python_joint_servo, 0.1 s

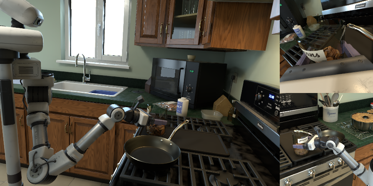R joints 103 44 -61 123 -127 54 2, 703 -354 106, 97 -14 -21, -14 -99 0, 94. Torso joints 609. Camera 121 -1009 417, 56 80 -21, 82 -56 7
arm.servo_j([1.795, 0.770, -1.068, 2.140, -2.218, 0.948, 0.029])
arm.gripper.move(0.094)
torso.move(0.609)

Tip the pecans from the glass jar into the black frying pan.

arm.gripper.move(0.054)
